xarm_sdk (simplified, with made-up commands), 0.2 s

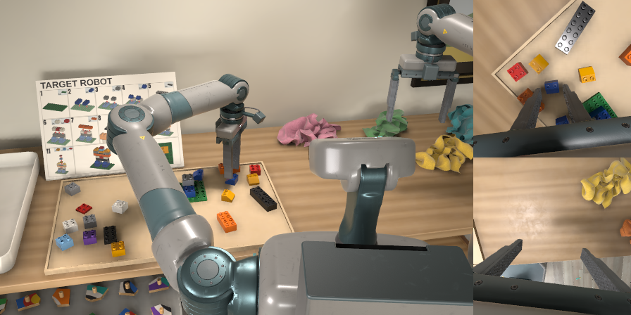R 654 -260 259, 0 0 -100, 0 -100 0, 128. L 688 232 53, 0 0 -100, -95 30 0, 46. Base. Camera -571 167 859, 85 3 -52, 5 -100 1
right.set_servo_cartesian([653.8, -260.4, 259.4, -180.0, 0.1, 0.0])
right.set_gripper_position(850)
left.set_servo_cartesian([687.8, 232.0, 52.7, -179.9, 0.3, -107.4])
left.set_gripper_position(307)
base.move(0.0, 0.0, 0.0)

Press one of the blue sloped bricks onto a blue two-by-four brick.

left.set_servo_cartesian([687.6, 232.5, 52.0, -180.0, 0.3, -107.4])
base.move(-0.2, 0.0, 0.0)
